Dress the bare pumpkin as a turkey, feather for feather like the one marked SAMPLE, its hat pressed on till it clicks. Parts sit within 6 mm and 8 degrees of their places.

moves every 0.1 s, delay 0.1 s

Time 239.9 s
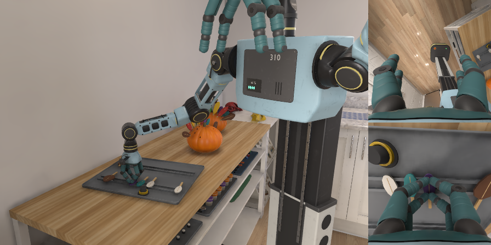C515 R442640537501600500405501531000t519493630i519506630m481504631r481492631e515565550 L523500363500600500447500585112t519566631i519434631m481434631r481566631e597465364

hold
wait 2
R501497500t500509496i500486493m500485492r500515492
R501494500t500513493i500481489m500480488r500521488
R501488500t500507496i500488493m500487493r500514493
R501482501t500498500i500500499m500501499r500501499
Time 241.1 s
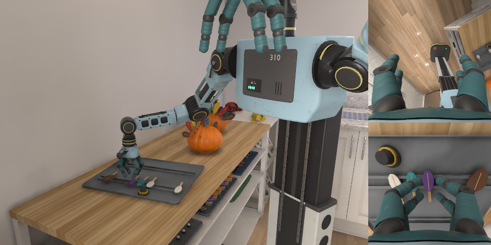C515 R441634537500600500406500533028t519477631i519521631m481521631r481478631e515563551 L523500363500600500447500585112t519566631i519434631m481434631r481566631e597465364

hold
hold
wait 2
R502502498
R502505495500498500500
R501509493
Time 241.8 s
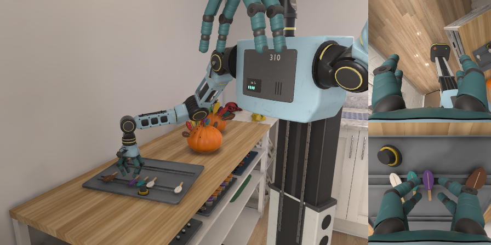C515 R441633537501600500406501533032t519476631i519524631m481524631r481476631e515563552 L523500363500600500447500585112t519566631i519434631m481434631r481566631e597465364

R500511492500497501500
R499512493500497501500
R499513494500497501500
R500513495
R500513497500498501500
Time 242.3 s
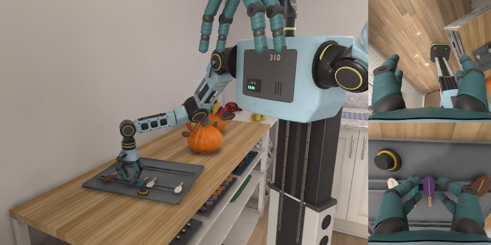C515 R441637534500600500405500530032t519476631i519524631m481524631r481476631e514564549 L523500363500600500447500585112t519566631i519434631m481434631r481566631e597465364

R500511498
R500509500
R500507500
R500506501500500500500
R500504500
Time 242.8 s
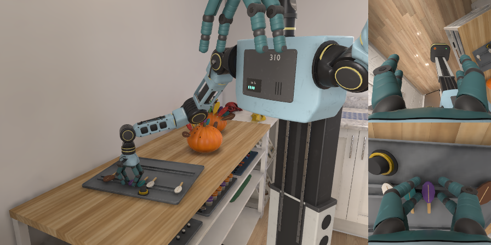C515 R441642534500600500404500528032t519476631i519524631m481524631r481476631e513565547 L523500363500600500447500585112t519566631i519434631m481434631r481566631e597465364

hold
R501501500
hold
Rt500506500i500496500m500495500r500506500
hold
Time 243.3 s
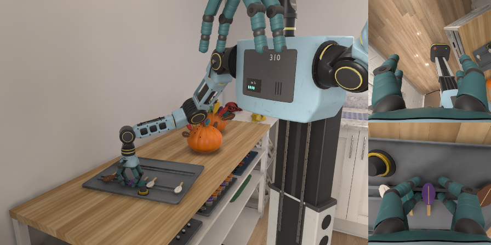C515 R440643534500600500404500528032t519476631i519524631m481524631r481476631e513565547 L523500363500600500447500585112t519566631i519434631m481434631r481566631e597465364

Rt500506500m500495500r500506500
Rt500506500i500496501m500499500r500501500
Rt500506500i500496501
Rt500506499i500495500
Rt500506500i500494500
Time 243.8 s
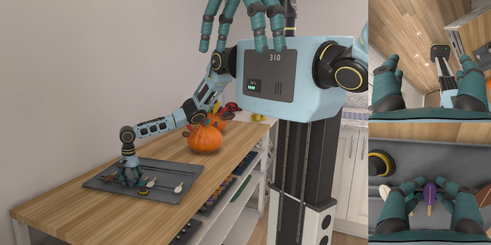C515 R440643534500600500404500528017t519485631i519519631m481522631r481479632e513565546 L523500363500600500447500585112t519566631i519434631m481434631r481566631e597465364

Rt500505500i500494500r500501499
Rt500505500i500495500
Rt500505500i500494500
Rt500504500i500494500
Rt500500499i500494500
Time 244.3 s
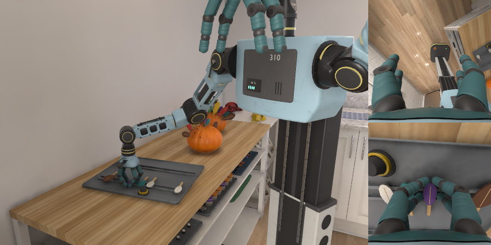C515 R440643534500600500404500528002t519493631i519511631m481522631r481479631e513565546 L523500363500600500447500585112t519566631i519434631m481434631r481566631e597465364

Rt500501499i500498499m500498499
Rt500509496i500488494m500486496r500513496
Rt500517492i500478487m500475490r500525490
Rt500521488i500471481m500468484r500532484
Rt500514492i500479487m500476490r500523490
